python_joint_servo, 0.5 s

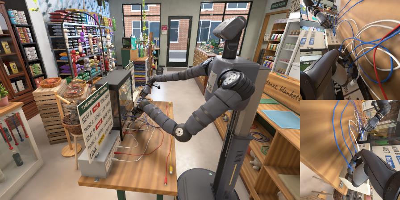R joints 45 52 -44 50 116 -65 -134, 621 -439 927, 59 4 -81, -7 100 0, 1, tips 18 35 106, 18 57 108, 7 45 62, -10 43 55, -22 42 51. L joints 40 8 -48 78 39 -55 -61, 621 -44 927, 60 6 -80, 2 100 8, 1, tips 18 -35 107, 19 -57 108, 7 -46 62, -10 -44 55, -22 -42 51. Torso joints 800. Base. Camera 388 901 1526, 10 -91 -41, -99 -11 0
right.servo_j([0.784, 0.911, -0.771, 0.874, 2.031, -1.135, -2.336])
right.gripper.move(0.001)
right.move_thumb(0.018, 0.035, 0.106)
right.move_index(0.018, 0.057, 0.108)
right.move_middle(0.007, 0.045, 0.062)
right.move_ring(-0.010, 0.043, 0.055)
right.move_little(-0.022, 0.042, 0.051)
left.servo_j([0.702, 0.145, -0.842, 1.369, 0.675, -0.952, -1.062])
left.gripper.move(0.001)
left.move_thumb(0.018, -0.035, 0.107)
left.move_index(0.019, -0.057, 0.108)
left.move_middle(0.007, -0.046, 0.062)
left.move_ring(-0.010, -0.044, 0.055)
left.move_little(-0.022, -0.042, 0.051)
torso.move(0.800)
base.move(0.000, 0.000, 0.000)

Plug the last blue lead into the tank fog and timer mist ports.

right.servo_j([0.808, 0.889, -0.774, 0.832, 2.022, -1.149, -2.348])
right.gripper.move(0.000)
right.move_thumb(0.019, 0.044, 0.101)
right.move_index(0.021, 0.049, 0.103)
right.move_ring(-0.010, 0.044, 0.055)
right.move_little(-0.021, 0.042, 0.051)
left.servo_j([0.724, 0.137, -0.841, 1.330, 0.713, -0.955, -1.096])
left.gripper.move(0.000)
left.move_thumb(0.019, -0.045, 0.101)
left.move_index(0.021, -0.047, 0.102)
left.move_little(-0.021, -0.042, 0.051)
base.move(0.000, 0.000, -0.001)
